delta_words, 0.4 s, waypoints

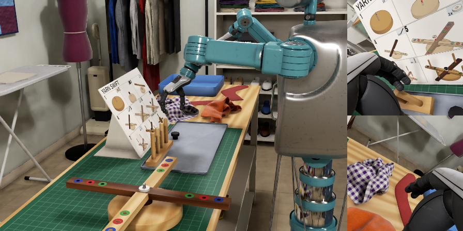R 216 348 1944, 0 100 0, -77 0 63, 96, tips 15 -12 123, 21 106 124, 4 106 125. L -13 478 1616, 1 100 0, 88 -1 47, 57, tips 15 -11 124, 24 -83 125, 6 -83 125. Base. Camera 624, -1 30 95, 100 3 0

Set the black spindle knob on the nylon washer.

R right 0 L right 4 down 60 away 30 cw 5 open 1t500500500i500500500m500501500 B500500500
